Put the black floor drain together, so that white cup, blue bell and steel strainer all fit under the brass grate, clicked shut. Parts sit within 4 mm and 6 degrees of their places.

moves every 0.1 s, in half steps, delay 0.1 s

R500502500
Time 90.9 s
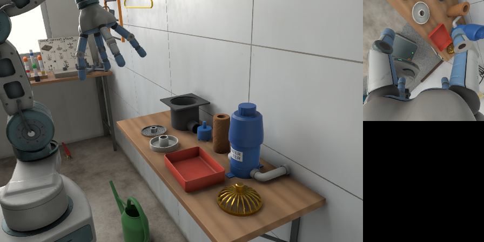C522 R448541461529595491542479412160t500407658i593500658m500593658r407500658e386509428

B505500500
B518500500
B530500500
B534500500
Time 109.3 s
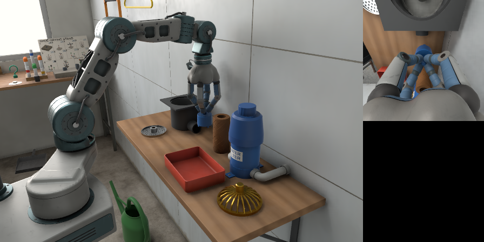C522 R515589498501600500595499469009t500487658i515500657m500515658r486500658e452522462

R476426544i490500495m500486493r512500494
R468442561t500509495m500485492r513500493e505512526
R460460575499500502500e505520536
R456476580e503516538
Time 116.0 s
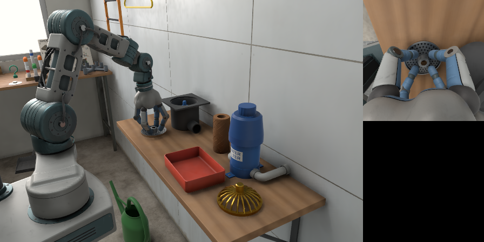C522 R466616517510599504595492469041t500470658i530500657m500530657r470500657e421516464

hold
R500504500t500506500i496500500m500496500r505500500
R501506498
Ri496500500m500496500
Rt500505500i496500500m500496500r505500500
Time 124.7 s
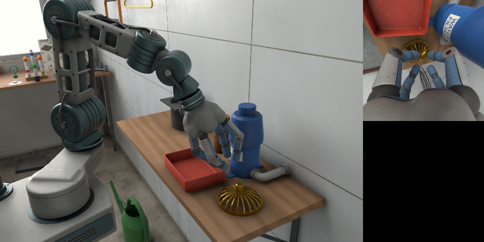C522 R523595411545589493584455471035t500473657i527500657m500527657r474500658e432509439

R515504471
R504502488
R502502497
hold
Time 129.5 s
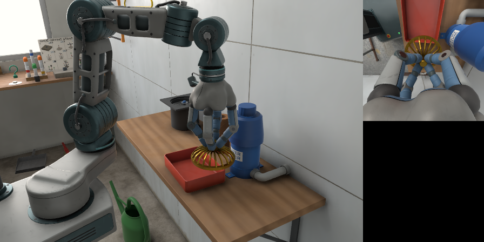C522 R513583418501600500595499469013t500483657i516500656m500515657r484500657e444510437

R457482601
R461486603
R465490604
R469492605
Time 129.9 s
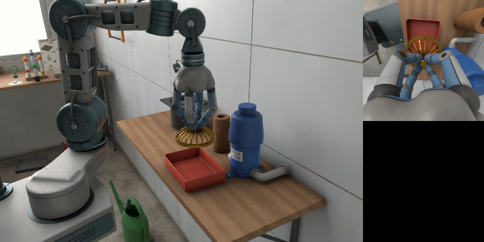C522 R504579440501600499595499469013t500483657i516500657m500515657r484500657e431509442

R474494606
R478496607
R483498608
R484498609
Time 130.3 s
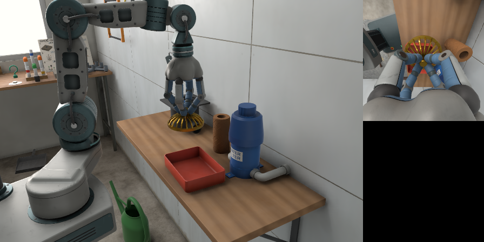C522 R498577462501600499595499469013t500483657i516500657m500515657r484500657e428509445

R489498610e517512533
R491500609
R493502611
R499502610
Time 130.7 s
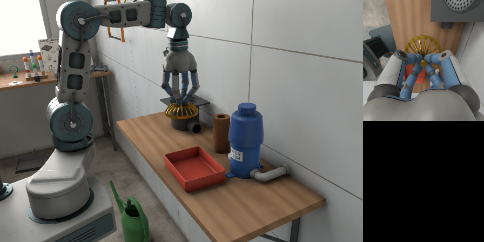C522 R495577486500600499595499469013t500483657i516500657m500515657r484500657e432511452

R503502611
R506504610
R510504601e542536563
R512504590e538550565
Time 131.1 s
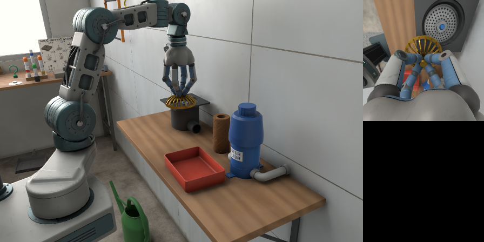C522 R495577510500600499595500469013t500483657i516500656m500515657r484500657e440516464

R511504574e536550555
R512502557e534542541
R512502537
R509506522
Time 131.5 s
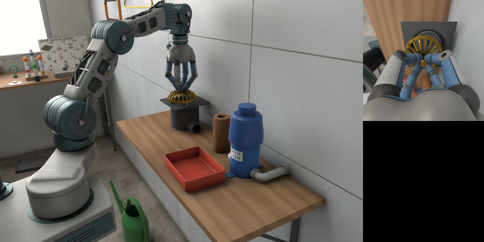C522 R497577527500600499595500469013t500483657i516500656m500515657r484500657e448526475

R504504511
hold
hold
Rt500518490i473499482m499472482
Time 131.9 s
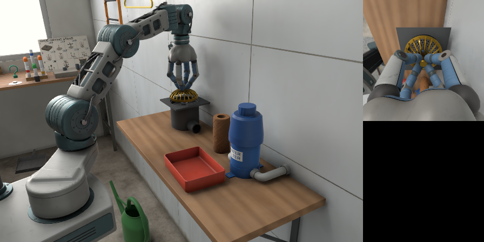C522 R498578530500600500595500469013t500483657i516500656m500515657r484500657e450528477

Rm499472482
Rm499472482
Rm499472482
R501504498m499472482
R501510498m499472482
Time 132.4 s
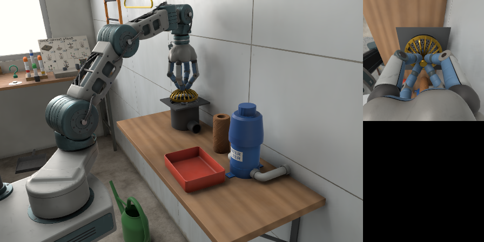C522 R498578530501600500595499469013t500483657i516500656m500515657r484500657e450528477

R501514498m499472482
R501516498i473499482m498472482
R501516498i473499482m498472482e500490490
R498514499i473499482m498472482r529499481e500486490
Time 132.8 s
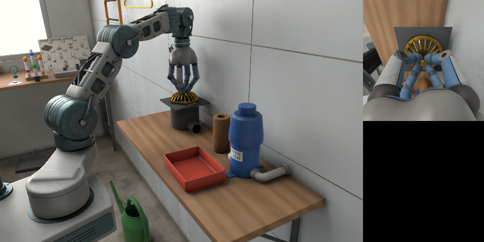C522 R498581530500600500595500469013t500483657i516500656m500515657r484500657e450528477

R498520499i473499482m498472482r529499481e494494498
R500528500i473499482m498472482r529499481e490502503
R500538500i473499482m498472482r529499482e493500502
R500546500t500519489i473500483
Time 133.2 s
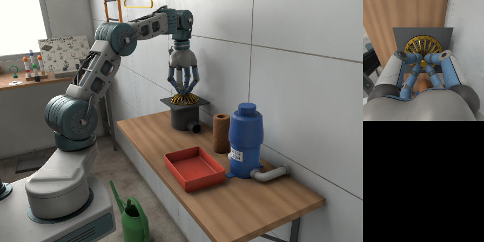C522 R498583529501600501595499469013t500483657i516500656m500515657r484500657e449527476

R500546500
hold
hold
R500534500
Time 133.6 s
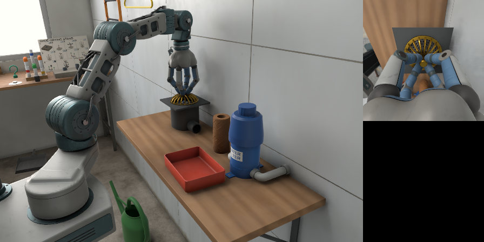C522 R498583530502600501595499469013t500483656i517500656m500515657r485500656e449526476

R500524500
R501512498
R501504498
R501498498
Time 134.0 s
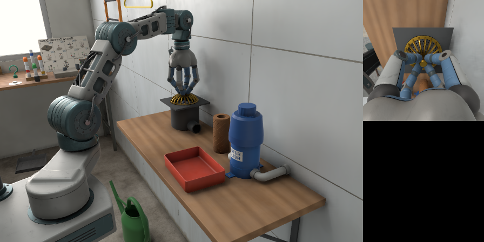C522 R498583530501600500595499469013t500483656i517500656m500515657r484500657e449526477

R500496497
R498494499
hold
hold
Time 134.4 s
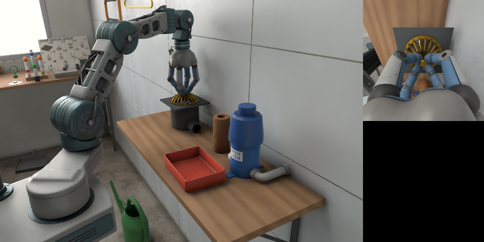C522 R498583530500600500595500469013t500483656i517500656m500515657r484500657e450525476

R500498497t500515493i479500488m500478487r523500487
R500500497t500505497i493500496m500492496r508500496
Rt500499500i501500500m500501500r499500500
Rt500497500i503500500m500503500r497500500
R498496499t500495500i504500500m500505500r495500500
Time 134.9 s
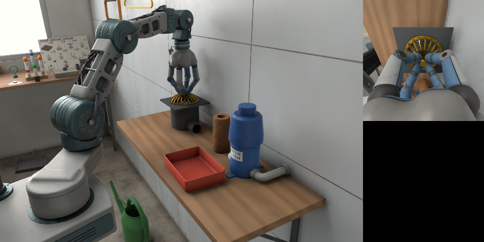C522 R498583530501600500595499469017t500481657i519500657m500517657r483500658e450525476

R498490499t500482500i517500500m500520500r481500500
R498480499t500480500i523500500m500522500r479500500e513484490
R498468493t500485500i517500500m500518500e522474471
R494460485506500495500t500494500i508500500e501464456
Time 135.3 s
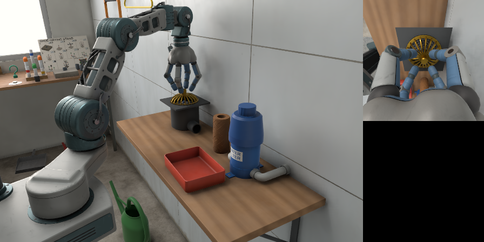C522 R498579530501600500595499469052t500463657i535500657m500534657r466500658e451523475

R487456477513500490500m500503500e470462447
R477458474520500487500e446458436
R476468469525500484500e430458423
R475474463527500481500e422462415
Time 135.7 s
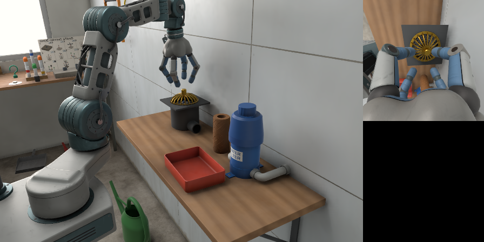C522 R495570525509599511595495469060t500460657i539500657m500539657r460500657e446515464

R472480461529500479500e417472411
R469484456529500479500e410482410
R465488450527500481500
R462492448521500486500
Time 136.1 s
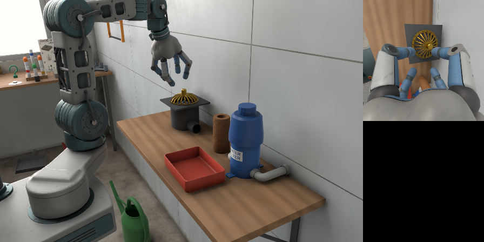C522 R489565517524592532594487467060t500460657i539500657m500539657r460500657e428509445

R462496451513500490500
R474500462506500495500
R483502477
R496504489500500500500
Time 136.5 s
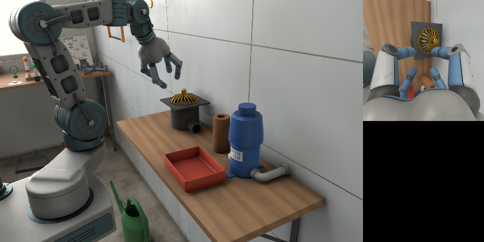C522 R482564508530586541593484466060t500460657i539500657m500539657r460500657e412511431

hold
hold
R500502500
hold
